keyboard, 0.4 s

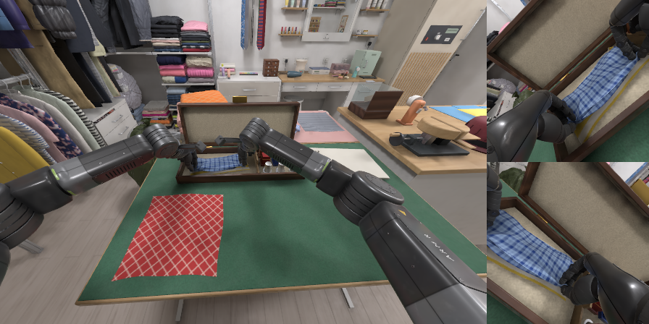R 4 429 513, 0 100 2, -16 -2 99, 0, tips 14 40 124, 24 52 125, 6 54 124, -10 41 61, -22 40 55. L -200 432 481, 0 100 3, -6 3 -100, 0, tips 16 -40 124, 24 -55 126, 5 -52 125, -10 -41 60, -21 -41 54. Base. Head -3 30. Camera 1269, 1 64 77, 100 -1 0

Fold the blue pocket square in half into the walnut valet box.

R> f1 s5 k1 z17 thumb 0 -9 0 index -1 8 0 middle 0 8 0 ring 0 0 1 little 0 0 1 L> s3 k1 z18 thumb 0 9 0 index 0 -7 -1 middle 1 -10 0 ring 0 0 1 little 0 0 1
